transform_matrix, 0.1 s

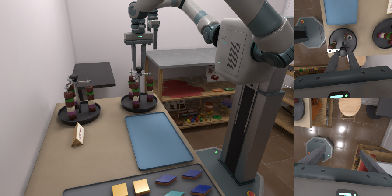R 409 -444 236, 0 0 -100, 0 -100 0, 128. L 582 -69 208, 0 0 -100, 100 9 0, 32. Base. Camera 775 837 496, -23 -87 -44, -97 25 1
right matrix: 1.000 0.000 -0.002 0.409 0.000 -1.000 0.003 -0.444 -0.002 -0.003 -1.000 0.236; gripper: 0.128
left matrix: -0.088 0.996 0.001 0.582 0.996 0.088 -0.001 -0.069 -0.002 0.001 -1.000 0.208; gripper: 0.032
base: 0.000 0.000 0.000

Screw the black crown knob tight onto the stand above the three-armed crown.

right matrix: 1.000 0.000 -0.002 0.408 0.000 -1.000 0.003 -0.444 -0.002 -0.003 -1.000 0.237
left matrix: 0.207 0.978 0.000 0.581 0.978 -0.207 -0.001 -0.069 -0.001 0.000 -1.000 0.207; gripper: 0.026
